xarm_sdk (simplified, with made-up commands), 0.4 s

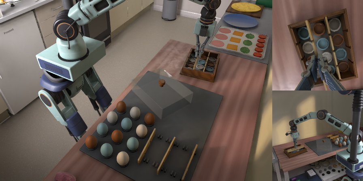R 545 399 82, -1 1 -100, 99 11 -1, 4. Base. Camera 737 -643 720, -36 65 -67, 87 49 0
arm.set_servo_cartesian([545.2, 398.9, 81.7, -179.6, -0.7, 96.2])
arm.set_gripper_position(25)
base.move(0.0, 0.0, 0.0)

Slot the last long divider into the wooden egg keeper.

arm.set_servo_cartesian([545.9, 399.8, 72.2, -179.7, -0.1, 96.2])
arm.set_gripper_position(0)
base.move(-0.1, -0.1, 0.0)
